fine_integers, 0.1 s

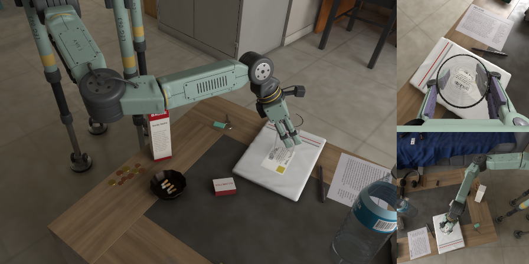R 408 655 106, 1 52 -86, 100 -1 0, 59. Camera 1093 398 719, -74 -1 -67, -2 100 1
40829,65504,10640,-19279,-19007,-5361,5933

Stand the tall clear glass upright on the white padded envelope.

40830,65503,10440,-19279,-19007,-5361,9252
